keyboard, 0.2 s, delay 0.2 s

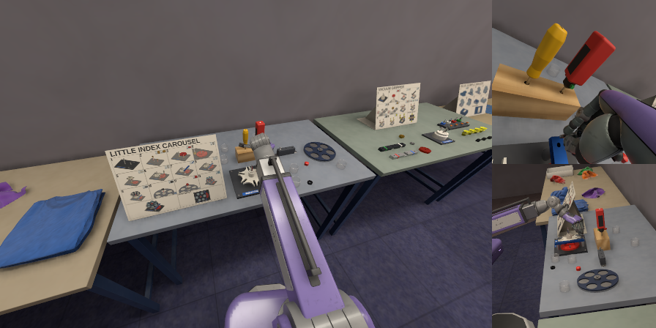R 85 550 673, 3 99 16, 35 -16 93, 0, tips 15 43 121, 24 54 121, 6 51 123, -8 30 70, -17 31 63. Base. Camera 644, 0 67 74, 100 0 0

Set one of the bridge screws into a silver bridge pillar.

> d1 f3 s1
